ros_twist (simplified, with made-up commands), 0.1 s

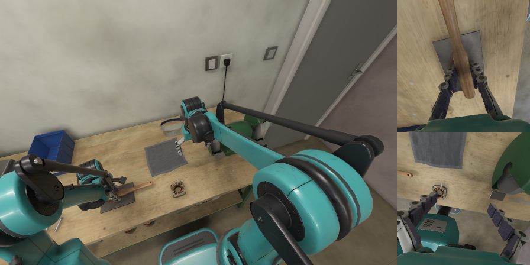R 456 -147 219, 0 0 -100, 0 -100 0, 116. L 446 262 40, 0 0 -100, -100 0 0, 28. Camera 47 -25 837, 61 -22 -76, -33 -94 0

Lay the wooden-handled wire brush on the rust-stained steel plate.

right_twist: {linear: {x: 0.037, y: 0.017, z: -0.047}, angular: {x: 0.00, y: 0.00, z: 0.57}}
right_gripper: {position: 0.116}
left_twist: {linear: {x: -0.003, y: -0.001, z: 0.005}, angular: {x: 0.00, y: 0.00, z: 0.00}}
left_gripper: {position: 0.057}
